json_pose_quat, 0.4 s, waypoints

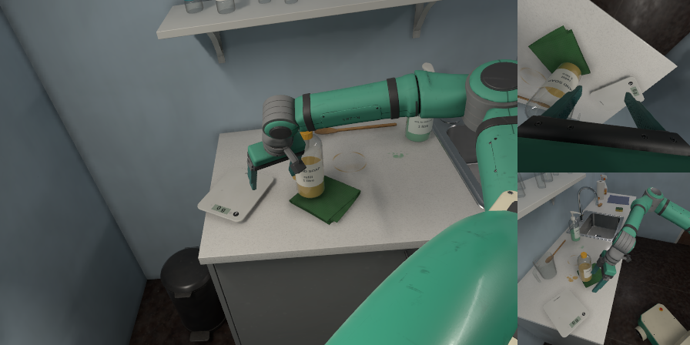R 265 650 163, 17 39 -90, -92 40 0, 103. Camera -248 38 825, 48 62 -62, 71 -69 -14
{"arm": {"position": [0.265, 0.650, 0.163], "rotation": [0.182, -0.536, 0.815, 0.122], "gripper": 0.103}}

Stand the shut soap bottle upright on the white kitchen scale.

{"arm": {"position": [0.322, 0.583, 0.165], "rotation": [0.184, -0.510, 0.833, 0.112], "gripper": 0.125}}
